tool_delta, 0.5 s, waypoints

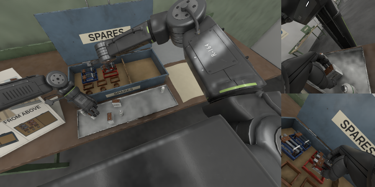R -188 437 458, -3 100 8, -35 -9 93, 21, tips 13 20 105, 20 53 106, 5 54 105, -8 36 47, -18 35 42. L -242 497 199, 5 100 -3, -88 6 48, 39, tips 13 -14 104, 20 -65 106, 5 -65 106, -8 -33 55, -18 -33 50. Base. Head -20 58. Camera 544, 0 85 53, 100 0 0

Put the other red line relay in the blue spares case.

R501504512500499502486t502523493i498486495m500490496r500500500l500500500 L500500501t500500500i500500500m500500500r500500499l500500500 B500500500
